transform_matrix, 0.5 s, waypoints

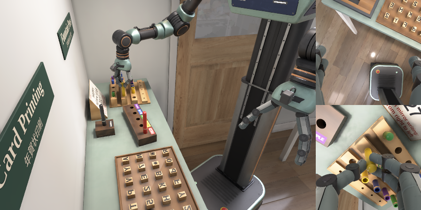R 425 -457 119, 4 -7 -100, 42 -90 8, 2, tips 0 -10 144, 12 10 145, -12 10 146. L 401 266 268, 37 0 -93, 0 -100 0, 126, tips 0 75 145, 12 -74 147, -12 -74 147. Base. Camera 850 393 625, -50 -66 -56, -80 60 0
right matrix: 0.907 0.420 0.037 0.425 0.422 -0.904 -0.070 -0.457 0.004 0.079 -0.997 0.119; gripper: 0.002; thumb: 0.000 -0.010 0.144; index: 0.012 0.010 0.145; middle: -0.012 0.010 0.146
left matrix: 0.928 -0.002 0.371 0.401 -0.001 -1.000 -0.003 0.266 0.371 0.002 -0.928 0.268; gripper: 0.126; thumb: 0.000 0.075 0.145; index: 0.012 -0.074 0.147; middle: -0.012 -0.074 0.147
base: 0.000 0.000 0.000

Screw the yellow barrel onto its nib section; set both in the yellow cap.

right matrix: 0.702 -0.710 -0.058 0.430 -0.712 -0.699 -0.063 -0.458 0.004 0.086 -0.996 0.113; gripper: 0.000; thumb: 0.000 0.007 0.136; index: 0.012 -0.004 0.140; middle: -0.012 -0.005 0.139
left matrix: 0.928 -0.002 0.372 0.402 -0.002 -1.000 -0.001 0.265 0.372 0.000 -0.928 0.268
